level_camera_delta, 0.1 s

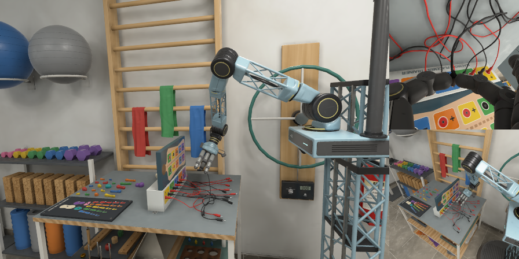R 21 450 1400, -45 82 -34, 2 -38 -93, 4, tips 0 -16 158, 30 95 176, 0 12 161, -30 95 176. Camera 1394, -1 15 99, 100 4 0

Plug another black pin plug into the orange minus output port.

R479540544496514501496t500517488i500500500m500474481r500500500
